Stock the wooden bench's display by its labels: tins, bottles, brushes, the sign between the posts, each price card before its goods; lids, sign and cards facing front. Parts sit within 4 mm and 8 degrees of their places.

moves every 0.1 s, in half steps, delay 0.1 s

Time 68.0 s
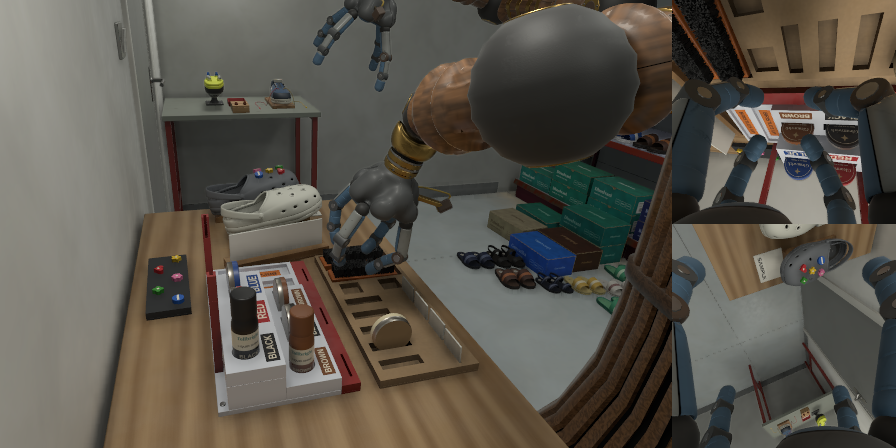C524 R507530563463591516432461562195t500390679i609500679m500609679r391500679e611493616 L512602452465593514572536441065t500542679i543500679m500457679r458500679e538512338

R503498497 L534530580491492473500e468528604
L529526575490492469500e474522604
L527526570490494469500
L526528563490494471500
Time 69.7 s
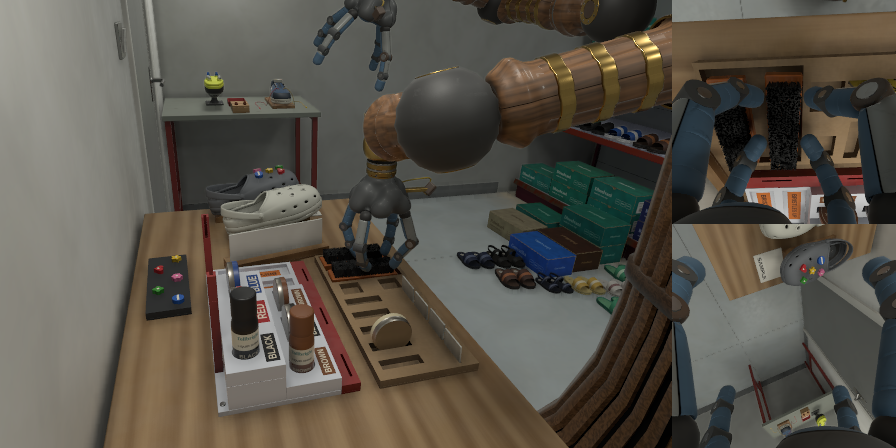C524 R508530563463591516432461562195t500390679i609500679m500609679r391500679e611493616 L524620481500600500585500448065t500542679i543500679m500457679r458500679e531527379

L501508499t500495500i495500500
L501502499t500499500i498500500m500505500r505500500
Lt500496498i494500498m499505498r505499498
Lt500491496i486500494m499512495r513499494
Lt500486494i479500491m499519491r520499491
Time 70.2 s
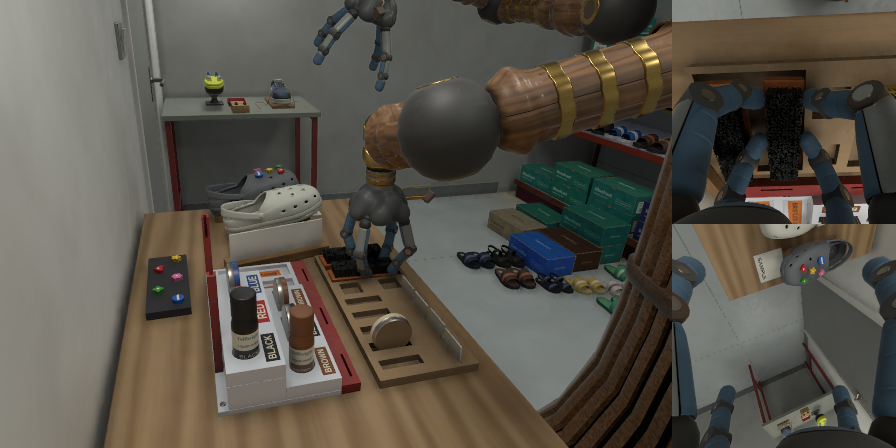C524 R508530563463591516432461562195t500390679i609500679m500609679r391500679e611493616 L524624481500600500585500448058t500539679i540500679m501461679r462501680e531529379

Lt500486494m499520491r520499491
Li481503492m498518492r518498492
Li482504492r518497492
Li482505492r517496492
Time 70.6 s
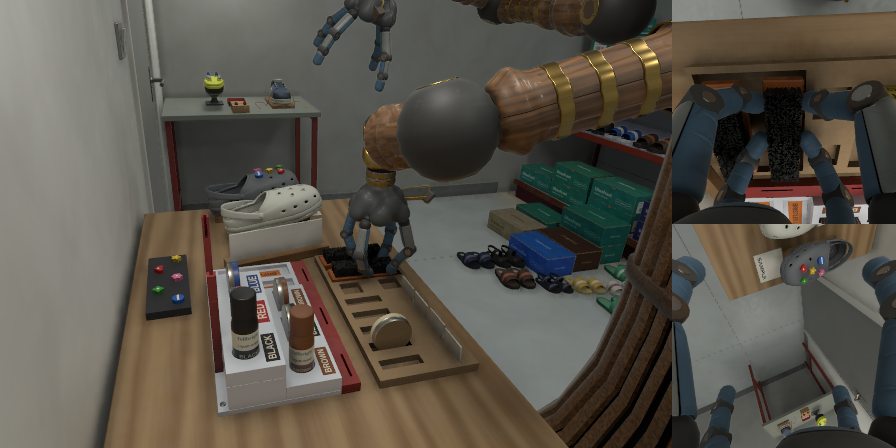C524 R508530563463591516432461562195t500390679i609500679m500609679r391500679e611493616 L524624481500600500585500448053t500536678i536498678m502464677r465502678e531529379

L501496499m497517493
L501484499
L499470496i482506493r517495493
L486458491504500504500
L472454488507500510500e494472473
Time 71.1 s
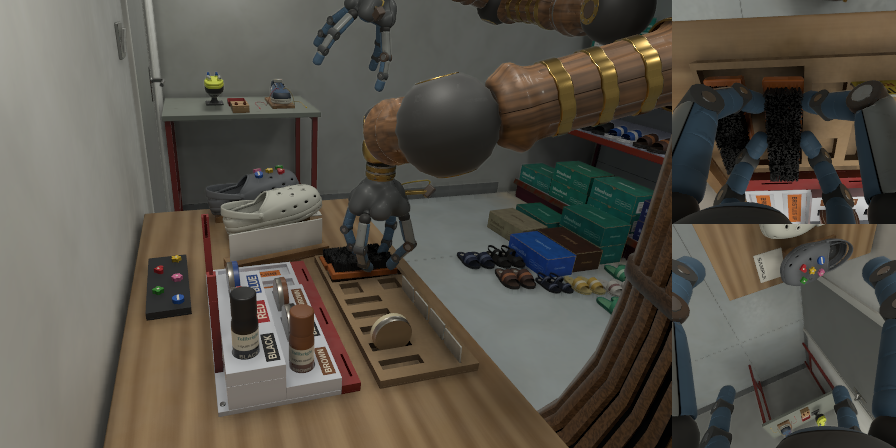C524 R507530563463591516432461562195t500390679i609500679m500609679r391500679e611493616 L523620481500600500585500448053t500536678i536498678m502464677r465502678e531528379

L457458480512498519500i482507492m496517493r517495493e496468457
L444462473516498526500
L432464468517498527500
L425464466518498525500
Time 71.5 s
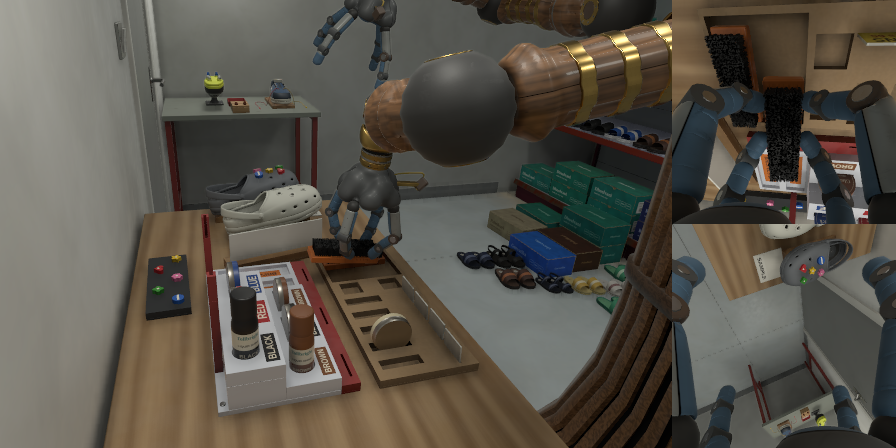C524 R507530563463591516432461562195t500390679i609500679m500609679r391500679e611493616 L512611477484598510584518450053t500537678i537498678m502464677r465502678e530522369

L416462466511498515500i482508492m495517493r517494493e506480456
L411462466503498503500e499472479
L410470469497500491500e494474503
L417482470492500483500i482509492m494517493r517493493
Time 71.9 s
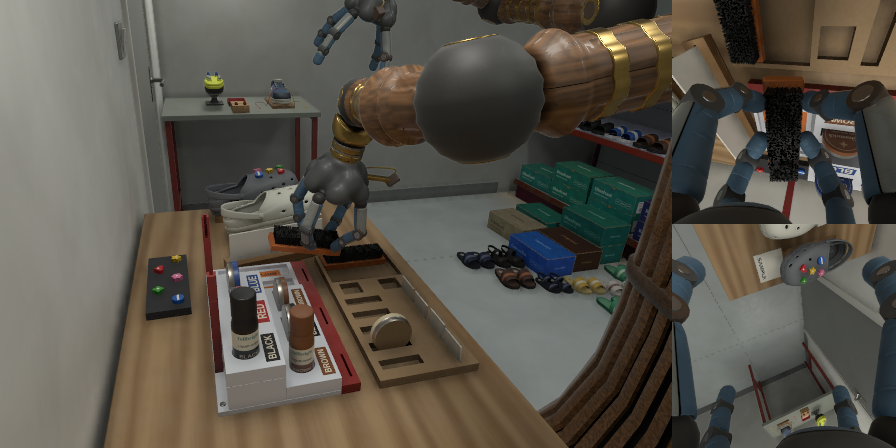C524 R508530563463591516432461562195t500390679i609500679m500609679r391500679e611493616 L492603470477596515584527452053t500537678i537499678m502464677r465502678e532517358

L433506475488498476500
L451530483485498473500
L471552489485500473500
L486560494488500476500i482510492e495530579
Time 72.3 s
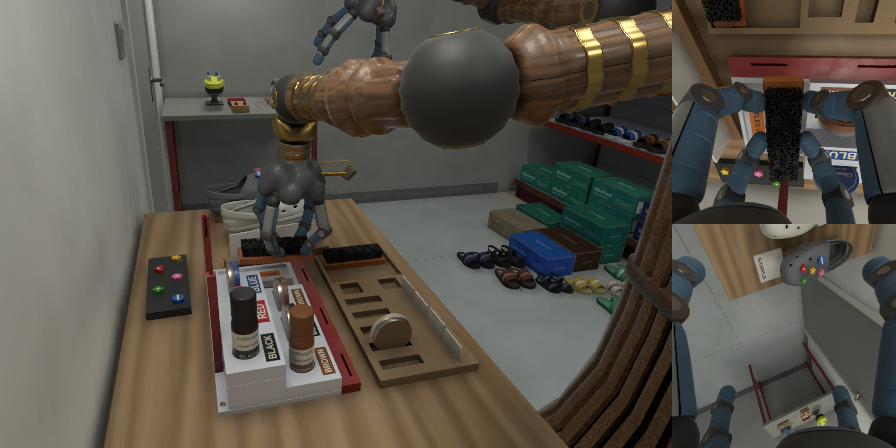C524 R507530563463591516432461562195t500390679i609500679m500609679r391500679e611493616 L479607465497600506587506451053t500537678i537499678m502464677r465502678e530516367

L494550497493498487500
L500532497497498497500
L503514497i482511492m493517493r517492493
hold
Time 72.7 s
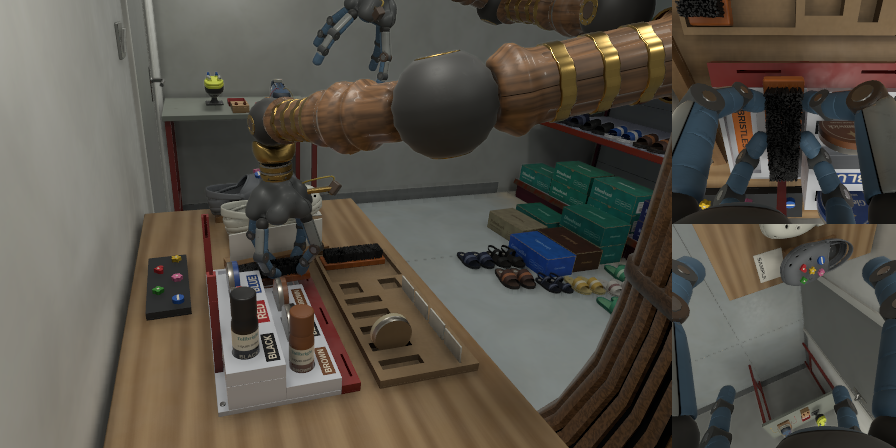C524 R507530563463591516432461562195t500390679i609500679m500609679r391500679e611493616 L478617464507600502587495452053t500537678i537499678m502464677r465502678e529522377

hold
hold
L501506499501500499500
L500514497500500497500
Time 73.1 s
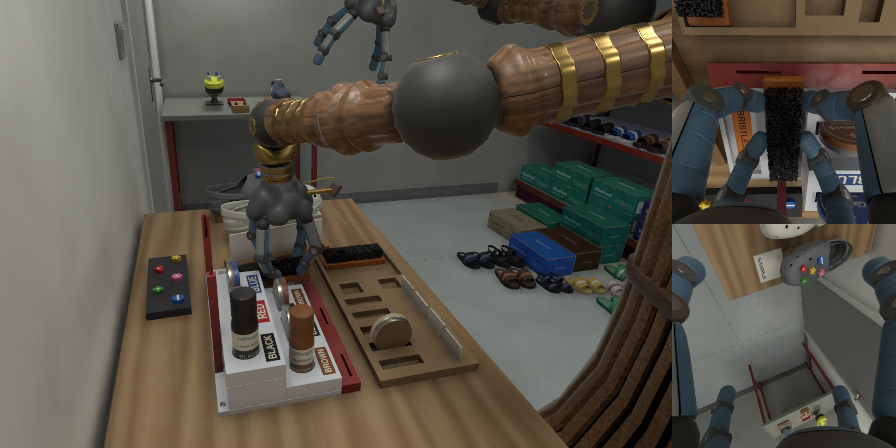C524 R508530563463591516432461562195t500390679i609500679m500609679r391500679e611493616 L478617464506600502587495452053t500537678i537499678m502464677r465501678e529522377

L502514496i482512491m492517493r517491492
L502508496
L501504499
L501502499
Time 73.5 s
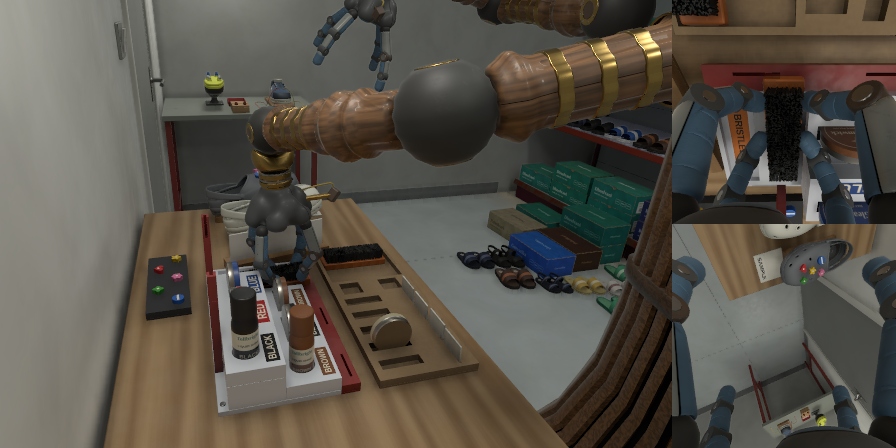C524 R507530563463591516432461562195t500390679i609500679m500609679r391500679e611493616 L477620464508600502587494452053t500537678i537499678m502464677r465501678e530524379

hold
Lm491517493
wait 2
L501502499t500494498i491504497m496508497r509496497
L501506499t500501500i499500500m500501500r501500500
Li501500500m500499500r499500500
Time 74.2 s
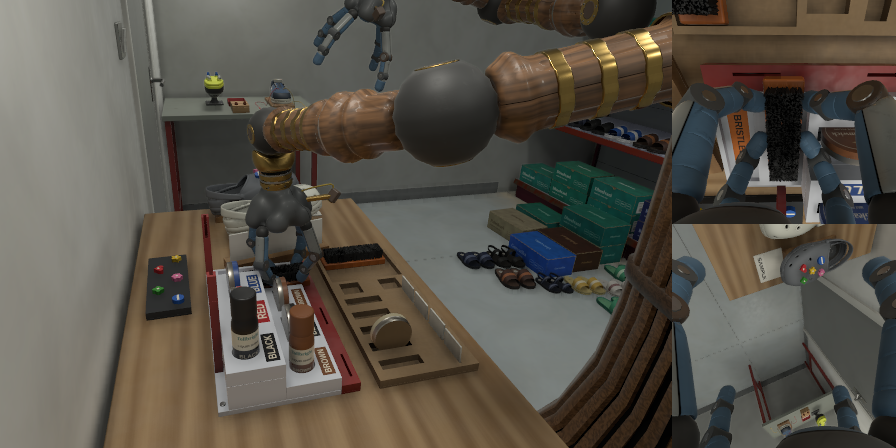C524 R508530563463591516432461562195t500390679i609500679m500609679r391500679e611493616 L477621464507600501588494452053t500537678i537499678m502464677r465502678e530525379

L500504500t500501500i501501500m500498500r498499500
Lt500502500i502501500m499498500r497499500
L503500500t500502500i502501500m499497500r496498500
L501488499t500505500i506501500m499495501r490497501
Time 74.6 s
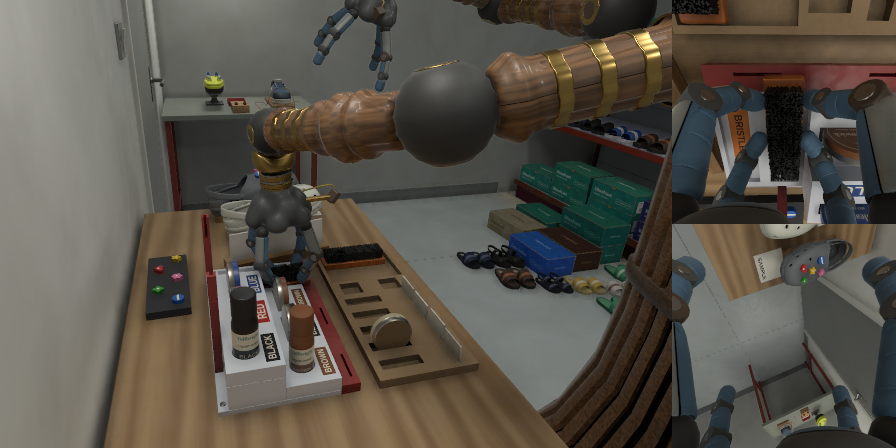C524 R508530563463591516432461562195t500390679i609500679m500609679r391500679e611493616 L477621465507600501588494452058t500539678i539498678m503462678r464504678e530525380

L501472499501500501500t500506500i507502500m498495501r489496501e496484498
L504456499498500513500t500504501i504501501m498495501r489495502e492464488
L508448503494502525500r491495501e492458486
L514456512492502527500r497498500e495464494
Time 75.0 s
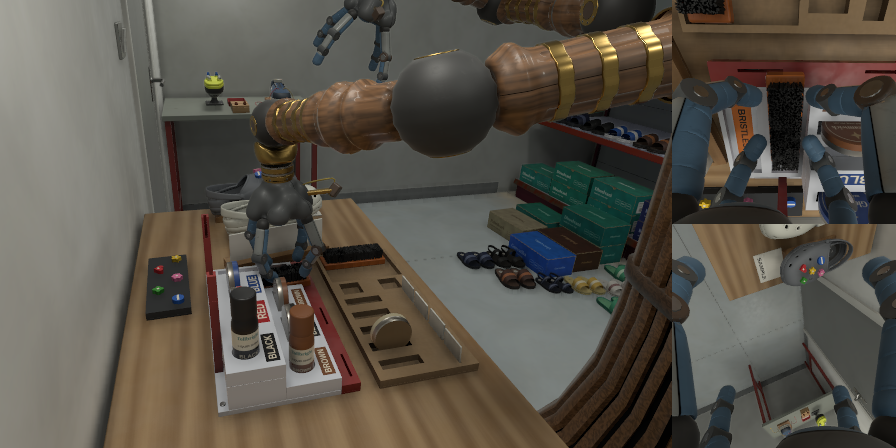C524 R507530563463591516432462562195t500390679i609500679m500609679r391500679e611493616 L477616465503600501588497452068t500545678i545500678m501457679r455500678e529520377

L521472519494500525500r502501500e496476507
L525498526494500525500r504502500e497486520
L527520532491500528500
L525534529492500529500
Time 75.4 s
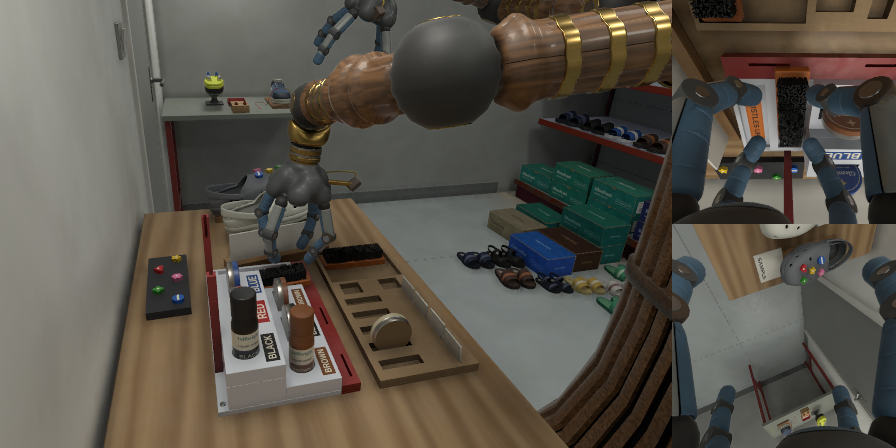C524 R508530563463591516432461562195t500390679i609500679m500609679r391500679e611493616 L480610469482598495587513452070t500545679i545500679m500456679r453499679e528514377

L522536523493502528500
L517528512495502521500
L506516503498500513500
L490506495500500506500
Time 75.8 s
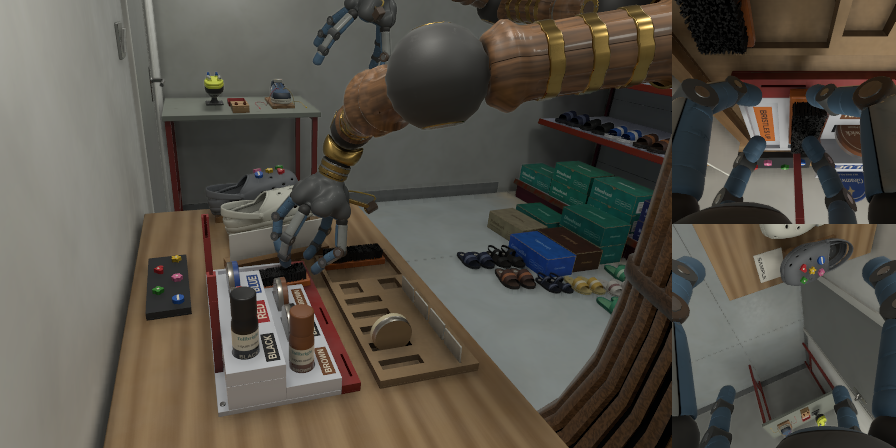C524 R507530563463591516432461562195t500390679i609500679m500609679r391500679e611493616 L484617474463592490582527450070t500545679i545500679m500455679r455500679e528516384

L480502491499500501500e500498508
L476500489e500498506
L475498491e500500503
L473498489e500502503
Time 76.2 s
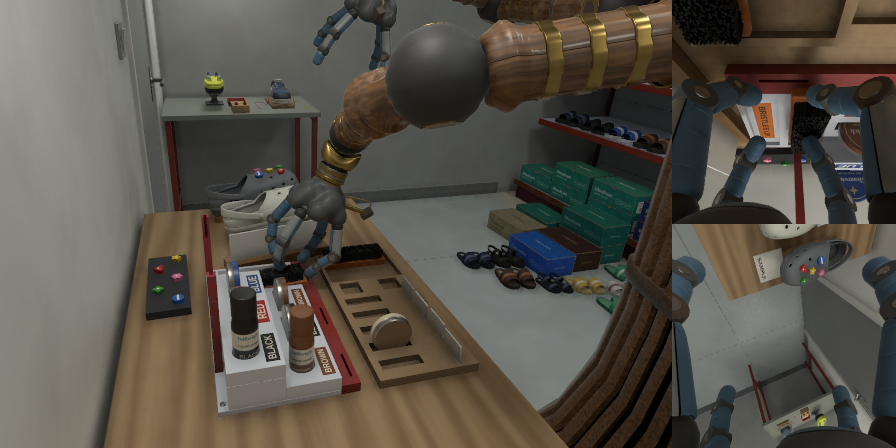C524 R507530563463591516432461562195t500390679i609500679m500609679r391500679e611493616 L480619473461591489582529450070t500545679i545500679m500455679r455500679e528516385

L475498491e501502501
L479496492e501504504
L486498494e501502501
L493498496
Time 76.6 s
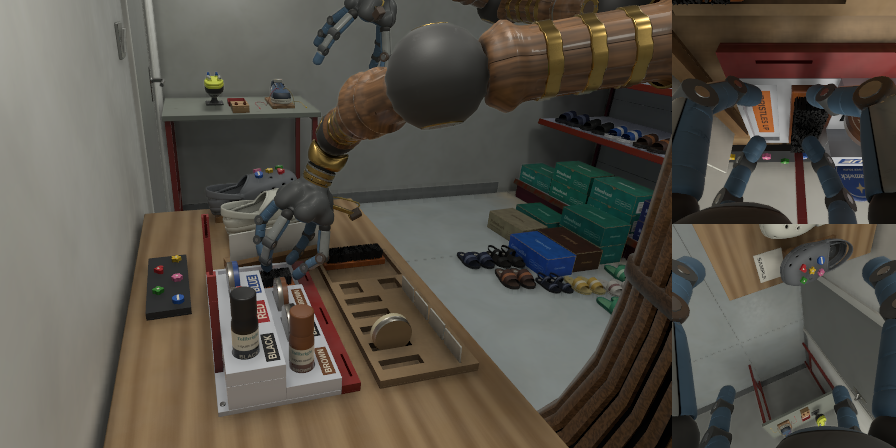C524 R507530563463591516432461562195t500390679i609500679m500609679r391500679e611493616 L474618471461592489582528450070t500545679i545500679m500455679r455500679e528516385

hold
hold
Lt500499499
L503498497
L507490499t500498499
